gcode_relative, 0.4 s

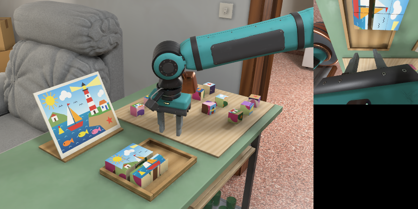R 603 321 105, 4 -14 -99, 96 27 0, 42. Camera 114 1014 577, 56 -72 -42, -79 -62 1

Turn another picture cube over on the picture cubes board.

G91 G1 X17.4 Y-105.1 Z0.2 A-11.1 B-4.3 C21.1 S42.0
